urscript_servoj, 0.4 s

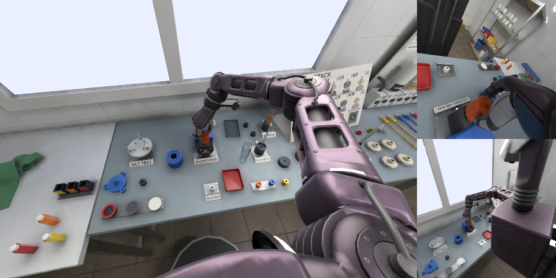R joints 87 37 -105 70 132 -72 -94, 506 -132 139, 0 0 -100, -43 90 0, 33, tips 13 16 105, 20 62 105, 6 62 106, -9 36 47, -18 35 43. Torso joints 763. Base. Head -18 52. Camera 124 -26 617, 58 -19 -79, -31 -95 0
servoj([1.5109, 0.6447, -1.8270, 1.2279, 2.3028, -1.2593, -1.6461])
rq_move(150)
set_thumb([0.013, 0.016, 0.105])
set_index([0.020, 0.062, 0.105])
set_middle([0.006, 0.062, 0.106])
set_ring([-0.009, 0.036, 0.047])
set_little([-0.018, 0.035, 0.043])
set_torso([0.763])
set_base([0.000, 0.000, 0.0000])
set_head([-0.3130, 0.9074])

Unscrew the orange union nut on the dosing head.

servoj([1.5457, 0.5479, -1.9039, 1.1106, 2.3506, -1.4016, -1.8820])
rq_move(197)
set_thumb([0.013, 0.034, 0.100])
set_index([0.019, 0.053, 0.104])
set_middle([0.005, 0.052, 0.103])
set_ring([-0.009, 0.035, 0.048])
set_little([-0.018, 0.036, 0.043])
set_torso([0.766])
set_base([0.000, 0.000, 0.0001])
set_head([-0.3118, 0.9064])
